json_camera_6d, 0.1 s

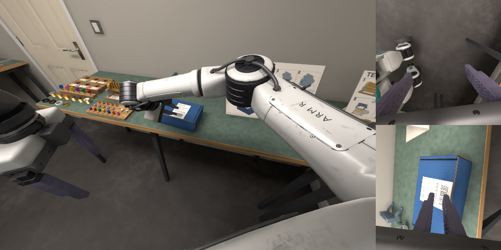R -63 -69 597, 38 7 92, -26 97 4, 18. L -266 122 338, 12 69 72, -22 -69 69, 112. Base. Head -15 45. Camera 1344, 0 -71 -71
{"right": {"position": [-0.063, -0.069, 0.597], "rotation": [0.888, 0.250, -0.386, -0.257, 0.966, 0.037], "gripper": 0.018}, "left": {"position": [-0.266, 0.122, 0.338], "rotation": [-0.969, 0.239, -0.064, -0.215, -0.686, 0.695], "gripper": 0.112}, "base": [0.000, 0.000, 0.000], "head": [-0.263, 0.786]}

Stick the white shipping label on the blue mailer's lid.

{"right": {"position": [-0.056, -0.071, 0.616], "rotation": [0.918, 0.255, -0.304, -0.257, 0.966, 0.036], "gripper": 0.018}, "left": {"position": [-0.266, 0.122, 0.338], "rotation": [-0.969, 0.239, -0.064, -0.215, -0.687, 0.694], "gripper": 0.112}, "base": [0.000, 0.000, 0.000], "head": [-0.262, 0.786]}
